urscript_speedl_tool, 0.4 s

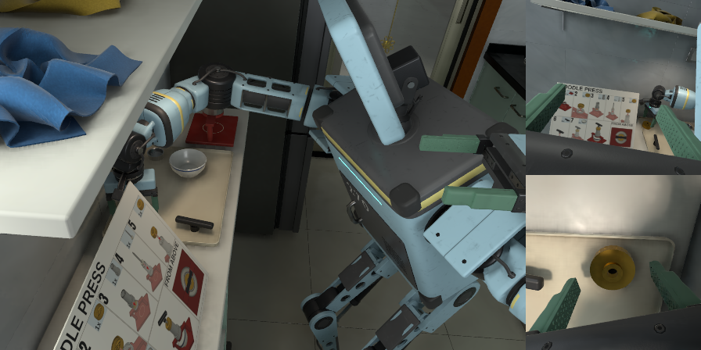R -264 736 774, 0 100 1, -97 0 -23, 85. L 245 299 429, -99 7 9, 9 5 99, 110. Base. Camera 789, 4 61 79, 100 -7 0

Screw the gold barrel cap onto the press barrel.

speedl(in_tool([-0.002, -0.002, 0.073, 0.00, 0.00, 0.00]), a=5) # right
rq_move(59) # right
speedl(in_tool([0.000, 0.000, 0.000, 0.00, 0.00, 0.00]), a=5) # left
rq_move(0) # left
set_base([0.000, 0.000, 0.000])
